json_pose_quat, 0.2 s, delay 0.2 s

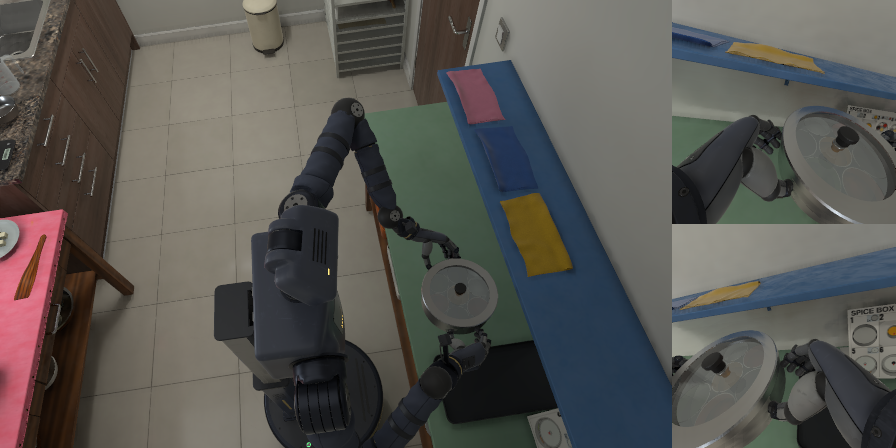R 459 -51 1135, 12 75 -65, 99 -16 0, 54, tips 14 12 124, 21 81 125, 4 81 125, -13 83 122, -28 85 109. L 449 152 1133, 19 -74 -65, -97 -24 -1, 59, tips 3 -14 123, 16 -93 125, 3 -83 125, -12 -78 122, -28 -79 110. Base. Camera 136 -385 2378, 1 51 -86, 99 -12 -6
{"right": {"position": [0.459, -0.051, 1.135], "rotation": [0.271, -0.692, -0.590, -0.315], "gripper": 0.054, "thumb": [0.014, 0.012, 0.124], "index": [0.021, 0.081, 0.125], "middle": [0.004, 0.081, 0.125], "ring": [-0.013, 0.083, 0.122], "little": [-0.028, 0.085, 0.109]}, "left": {"position": [0.449, 0.152, 1.133], "rotation": [0.254, 0.713, -0.562, 0.332], "gripper": 0.059, "thumb": [0.003, -0.014, 0.123], "index": [0.016, -0.093, 0.125], "middle": [0.003, -0.083, 0.125], "ring": [-0.012, -0.078, 0.122], "little": [-0.028, -0.079, 0.110]}, "base": [0.000, 0.000, 0.000]}

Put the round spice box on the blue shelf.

{"right": {"position": [0.459, -0.017, 1.104], "rotation": [0.280, -0.682, -0.595, -0.319], "gripper": 0.039, "thumb": [0.025, 0.020, 0.124], "index": [0.025, 0.067, 0.124], "middle": [0.004, 0.082, 0.125]}, "left": {"position": [0.449, 0.163, 1.104], "rotation": [0.264, 0.701, -0.573, 0.334], "gripper": 0.044, "thumb": [0.015, -0.019, 0.124], "index": [0.021, -0.081, 0.126], "middle": [0.004, -0.080, 0.125], "ring": [-0.013, -0.077, 0.122]}}
